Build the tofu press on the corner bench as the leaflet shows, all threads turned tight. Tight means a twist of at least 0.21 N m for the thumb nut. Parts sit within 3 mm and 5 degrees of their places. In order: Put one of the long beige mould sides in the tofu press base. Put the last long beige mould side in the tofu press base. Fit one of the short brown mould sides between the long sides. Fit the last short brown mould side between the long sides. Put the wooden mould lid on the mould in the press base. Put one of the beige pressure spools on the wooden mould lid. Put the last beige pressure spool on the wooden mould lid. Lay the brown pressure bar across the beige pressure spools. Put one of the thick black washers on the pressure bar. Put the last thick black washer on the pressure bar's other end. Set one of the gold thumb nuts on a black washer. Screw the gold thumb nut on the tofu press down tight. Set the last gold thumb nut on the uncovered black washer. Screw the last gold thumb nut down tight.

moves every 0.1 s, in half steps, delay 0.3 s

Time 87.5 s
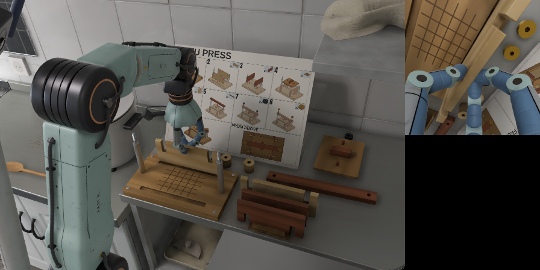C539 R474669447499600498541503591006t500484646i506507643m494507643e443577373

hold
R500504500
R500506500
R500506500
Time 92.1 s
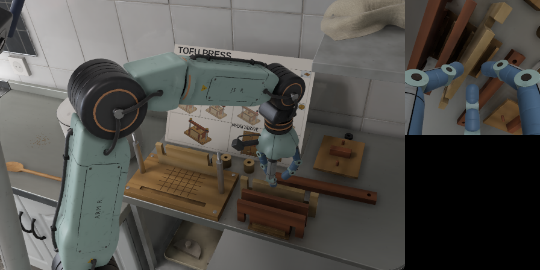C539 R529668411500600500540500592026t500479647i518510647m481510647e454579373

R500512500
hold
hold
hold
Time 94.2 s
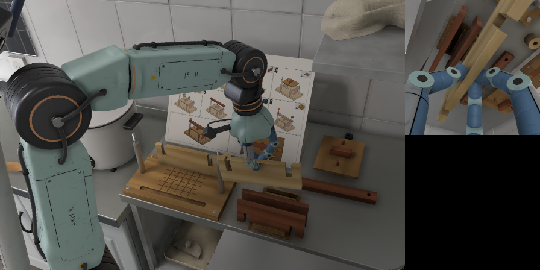C539 R514650407514599500535495594006t500485646i506507643m495507643e436574363

R399528530501502511500
R405532533502504515500
R410538539502504517500m514488489
R416542538500504516500
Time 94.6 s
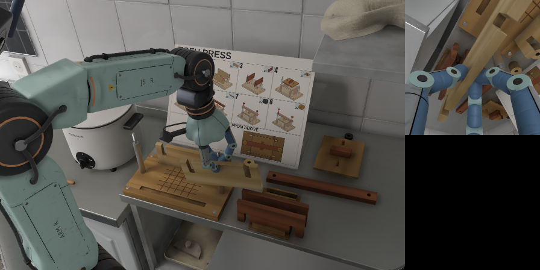C539 R491653411515599500535495594006t500485646i506507643m495507643e424573350

R423544536498506516500
R437540529497506514500
R451532521498504510500
R470524511498502508500
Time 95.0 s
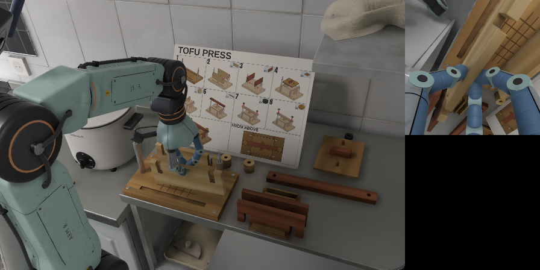C539 R472661418505600500538498592006t500485646i506507643m494507643e428573345

R486510505
R498502501500500502500
hold
hold
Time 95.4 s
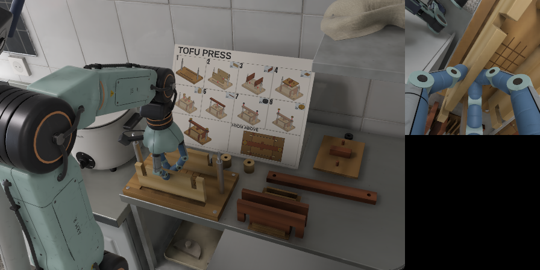C539 R463668422499600498541503591006t500485646i506507643m494507643e433573348

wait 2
R498502500t500519490i486488489
R498506500
R498508500
R498508500
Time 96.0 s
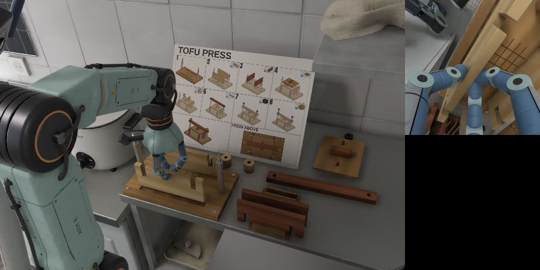C539 R463668422499600497541503591006t500485646i506507643m494507643e433573349

R498508500
R500508498m513488490
R500508498
R500506500i487488490
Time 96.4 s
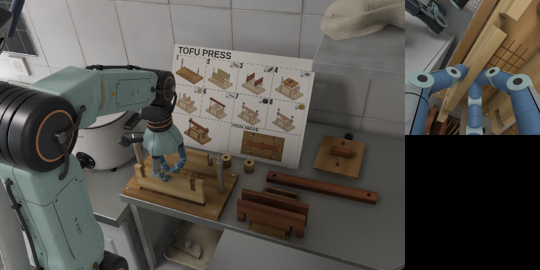C539 R463669422499600498541503591006t500485647i506507643m495507643e433573349

R500506502
R500508500
R500508500
R500506500
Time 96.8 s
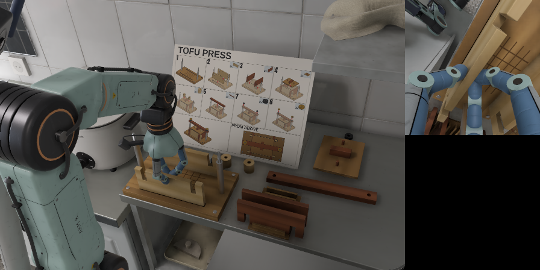C539 R463671422499600497541503591006t500485647i506507643m494507643e433573350

hold
R500502500
hold
hold
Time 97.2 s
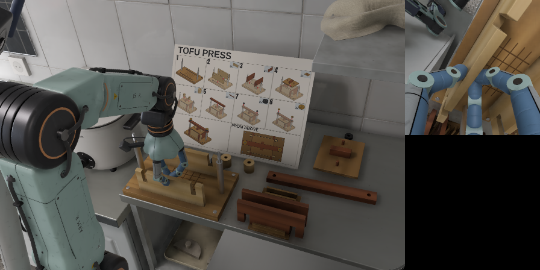C539 R463672422499600497541503591007t500484647i506507643m494507643e434573350

R500500500
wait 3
Rt500512495i492493495m508493495
Rt500502499i498499499m501499499
Rt500498500i501501500m499501500
Rt500496500i503502500m497502500
Rt500496499i504502500m497502500
Rm497501500
Ri505501501m496501501
Ri506501502m494501502
R500492500i506501502m493501502
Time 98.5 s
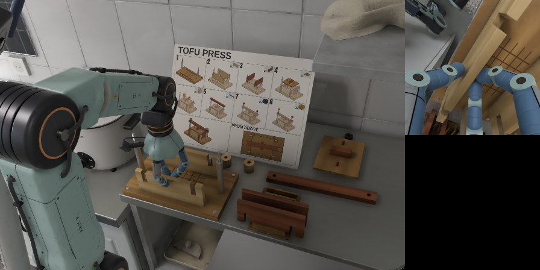C539 R463672422499600497541503591014t500480647i509509644m491509643e434573350

R502474499i505501502m494501502
R510464494503500497500m496501502
R526470486511500490500i503500501
R546478475516500486500
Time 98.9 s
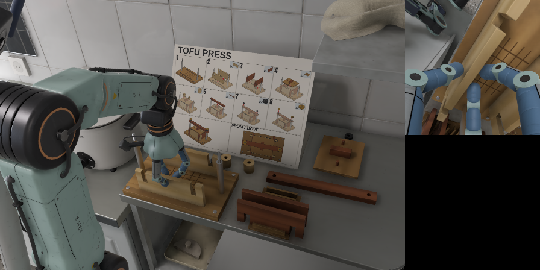C539 R463671422499600497541503591022t500479646i515510645m485510645e433573350

R567482463521500481500
R584486455522500477500
R591488449516500477500
R595490452506500483500
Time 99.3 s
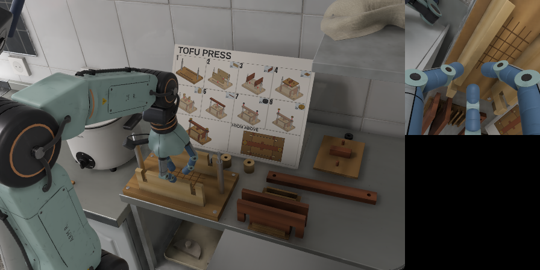C539 R470665418506600507540491591026t500479646i518510646m482511646e428573343

R602494458497500489500
R606500465488502497500
R609508478483502504500
R608514490481502512500
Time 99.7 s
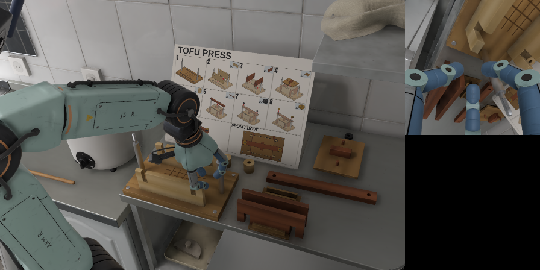C539 R490662408519597517538477590026t500479646i518510646m482511647e416574343

R596516498483502518500
R576516501488500522500
R551512503493500519500
R531506502497500514500
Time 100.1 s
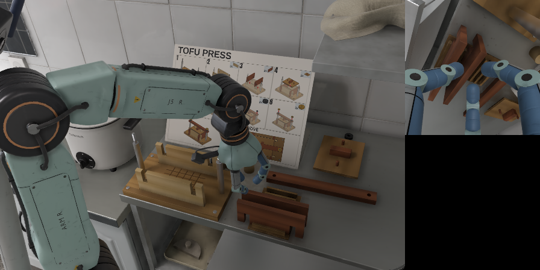C539 R513664404513599505540490591026t500479646i518510646m482511647e429573359

R512502501
hold
hold
R512514495500502500500
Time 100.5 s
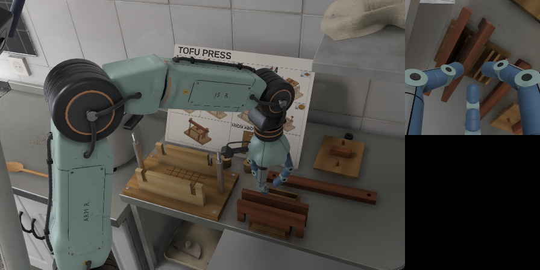C539 R522666404500600500540500592026t500479646i518510646m482511647e446576369

R521530489
R521536491
R512534495
R505530497
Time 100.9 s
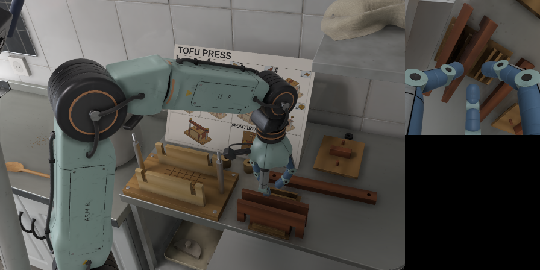C539 R524668403500600500541500591026t500479646i518510646m482511647e448577369

R500522498
R500512500
hold
hold
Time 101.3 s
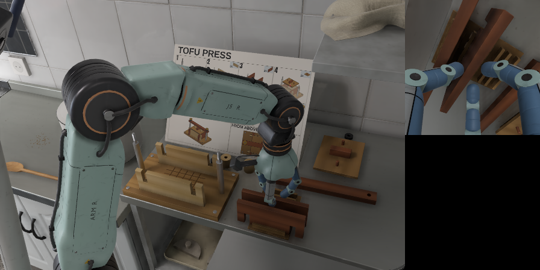C539 R526675402500600500541500591026t500479646i518510646m482511647e452578371

hold
Rt500504500i496498500m504497500
hold
Rt500504500i496498500m504497500
Rt500504500i496497500m504497500
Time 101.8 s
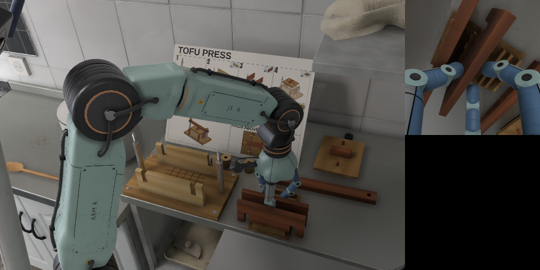C539 R526676402500600500541500591026t500479646i518510646m482511647e452578371

Rt500504498i494496497m506496497
Rt500514492i482489488m518489488
Rt500523486i473484479m527484478
Rt500525484i476484479m524483479
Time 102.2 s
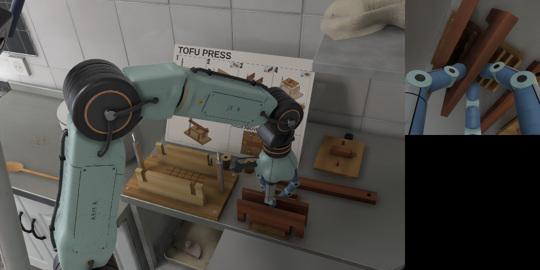C539 R526676402500600500541500591017t500483647i514508647m486508647e452578371

R500486500t500526484i478484480m522484480
R500458500t500525485i478484481
R488432505498492500500
R468416511499480498500
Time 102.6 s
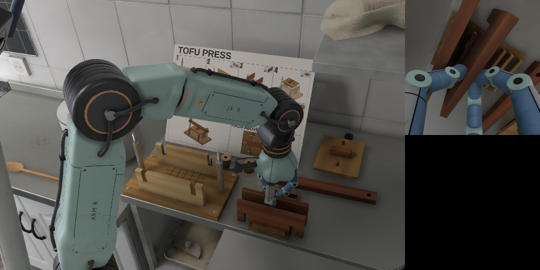C539 R526676402500600500541500591005t500484645i506506642m495506642e452578371

R452414517497472497500
R443422521495466497500
R441434522495462497500
R439440522496462499500
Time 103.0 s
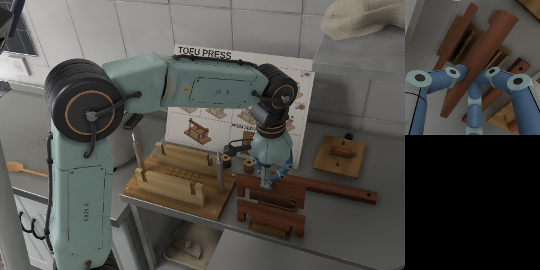C539 R522661404502600499532500595005t500485645i505507642m495507642e446576369

R438446523496462499500
R440450524496462499500
R440456526496464499500
R437460527496462501500
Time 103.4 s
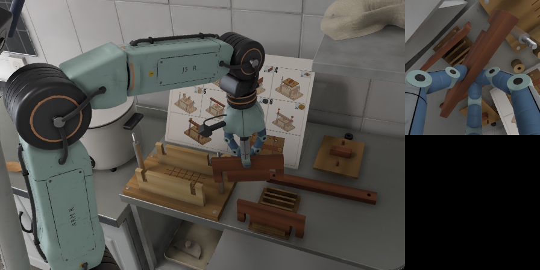C539 R509646408505600496505503600005t500485645i505507642m495507642e435574363

R437466527496462501500
R439472530496462501500
R438482532497462503500
R438494534499462504500
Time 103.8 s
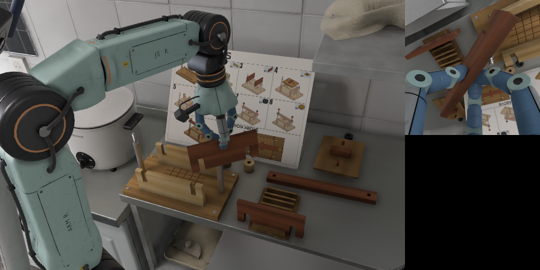C539 R495637414507600494477507597005t500485645i505507642m495507642e430573356

R435508535499464504500
R434518539499462504500
R436528541500462506500
R435536543500462506500
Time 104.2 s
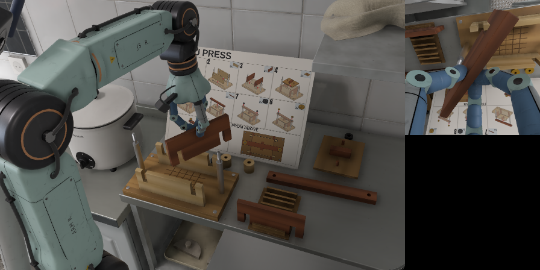C539 R482634421508600494450509586005t500485645i505507642m495507642e431573351

R433542543502464507500
R433546543502462507500
R438544540503464505500
R443538537503468505500
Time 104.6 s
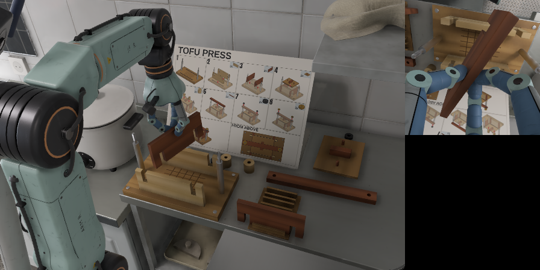C539 R468641430506600496428507569005t500485645i505507642m495507642e434573350

R453530531503474505500
R465524524501480502500
R478514515501486502500
hold
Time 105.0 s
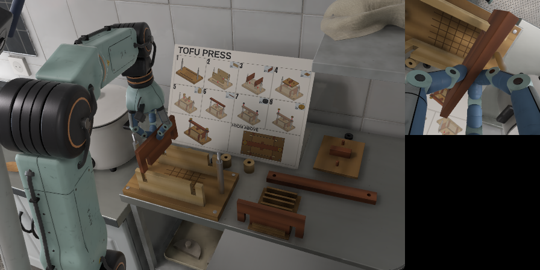C539 R454650438503600498412504548005t500485645i505507642m495507642e438573354

hold
hold
R500500500
hold
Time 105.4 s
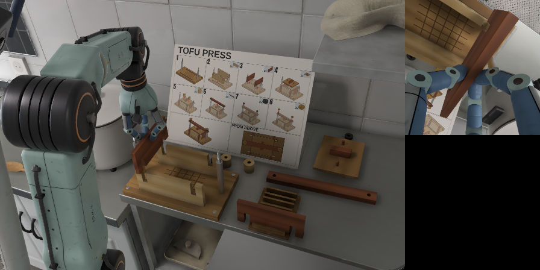C539 R450652441502600499409502541005t500485645i505507642m495507642e439574357

R500502500
R502504499
R502506499500500502500
R502506499
R502506500
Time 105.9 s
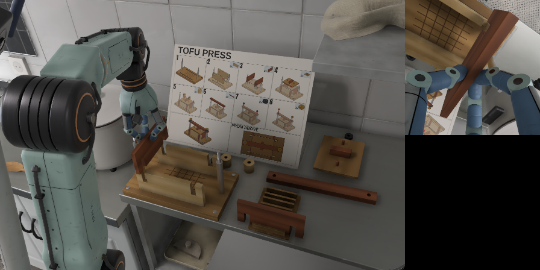C539 R450653441502600499409502541005t500485645i505507642m495507642e439573357

R500506500
R500508500
R500508500
R500510500
